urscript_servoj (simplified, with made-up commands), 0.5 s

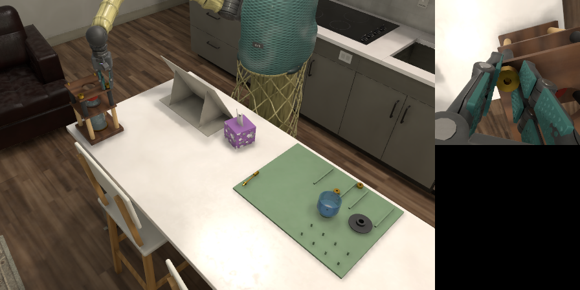R joints 131 49 35 84 119 73 161, 813 -489 286, 0 0 -100, 59 -80 0, 23. Torso joints 762. Base. Camera 1890 628 1250, -66 -33 -67, -46 89 1
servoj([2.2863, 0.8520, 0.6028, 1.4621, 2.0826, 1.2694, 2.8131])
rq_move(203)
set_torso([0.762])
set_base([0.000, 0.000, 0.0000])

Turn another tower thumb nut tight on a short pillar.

servoj([2.2845, 0.8556, 0.6099, 1.4608, 2.0790, 1.2744, 2.7651])
rq_move(175)
set_base([0.000, 0.000, 0.0002])
